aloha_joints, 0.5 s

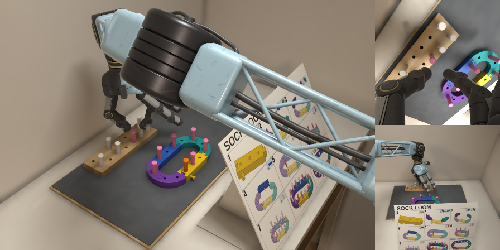R joints -11 75 -56 62 51 71 104, 876 -216 102, -11 -9 -99, -77 -63 14, 21, tips 0 -23 176, 30 120 161, 0 21 178, -30 119 162. Torso joints 554. Base. Camera 205 522 823, 45 -67 -59, -82 -57 2
[-0.200, 1.312, -0.982, 1.078, 0.887, 1.245, 1.808, 0.14, 0.000, -0.023, 0.176, 0.030, 0.120, 0.161, 0.000, 0.021, 0.178, -0.030, 0.119, 0.162, 0.554, 0.000, 0.000, 0.000]

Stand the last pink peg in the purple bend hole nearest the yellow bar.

[-0.164, 1.341, -0.975, 1.008, 0.895, 1.256, 1.853, 0.13, 0.000, -0.024, 0.176, 0.030, 0.125, 0.157, 0.000, 0.021, 0.178, -0.030, 0.125, 0.157, 0.554, 0.000, 0.000, 0.000]
